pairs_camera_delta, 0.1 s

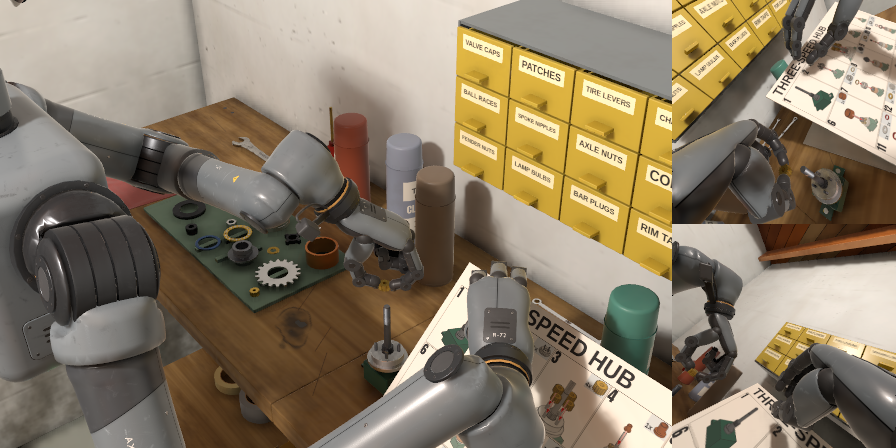R 182 95 1032, 19 2 98, 4 -100 1, 12, tips 17 32 124, 25 61 124, 6 61 124, -14 61 121. L 70 87 1190, 5 83 56, -100 7 -2, 3, tips 17 -31 107, 25 -58 109, 6 -45 67, -13 -41 59. Base. Camera 1780, -5 -84 -54

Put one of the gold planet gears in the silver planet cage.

R: position x=-1 y=-1 z=+1 thumb thumb_x=+0 thumb_y=+0 thumb_z=+0 index index_x=+0 index_y=+0 index_z=+0 middle middle_x=+0 middle_y=-1 middle_z=+0 ring ring_x=+0 ring_y=+0 ring_z=+0 | L: position x=+3 y=+20 z=+13 rotation rx=-0.3 ry=+0.6 rz=-0.1 grip=-3 thumb thumb_x=+1 thumb_y=-3 thumb_z=-1 index index_x=+0 index_y=+2 index_z=-1 middle middle_x=+0 middle_y=+0 middle_z=+0 ring ring_x=+0 ring_y=+0 ring_z=+0 | base forward=+0 left=+0 turn_left=+0.0
